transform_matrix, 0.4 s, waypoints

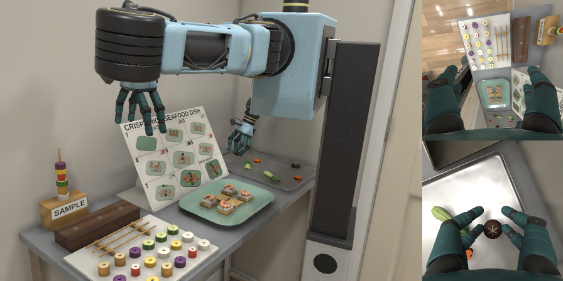R 359 -508 50, 25 34 -91, 80 -61 0, 28, tips 19 -22 131, 19 22 131, -19 24 131, -19 -24 131. L 341 239 346, 0 0 -100, 93 -36 0, 112, tips 19 66 131, 19 -66 131, -19 -66 131, -19 66 131. Base. Camera -134 899 560, 38 -87 -30, -91 -41 4
right matrix: 0.550 0.796 0.254 0.359 0.720 -0.606 0.340 -0.508 0.424 -0.004 -0.906 0.050; gripper: 0.028; thumb: 0.019 -0.022 0.131; index: 0.019 0.022 0.131; middle: -0.019 0.024 0.131; ring: -0.019 -0.024 0.131
left matrix: 0.362 0.932 0.001 0.341 0.932 -0.362 0.003 0.239 0.004 0.000 -1.000 0.346; gripper: 0.112; thumb: 0.019 0.066 0.131; index: 0.019 -0.066 0.131; middle: -0.019 -0.066 0.131; ring: -0.019 0.066 0.131
base: 0.000 0.000 0.000

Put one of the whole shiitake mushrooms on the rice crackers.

right matrix: 0.460 0.861 0.219 0.341 0.780 -0.509 0.363 -0.481 0.423 0.004 -0.906 0.077; middle: -0.019 0.017 0.129; ring: -0.019 -0.017 0.129
left matrix: 0.362 0.932 0.002 0.341 0.932 -0.362 0.003 0.239 0.004 0.000 -1.000 0.346
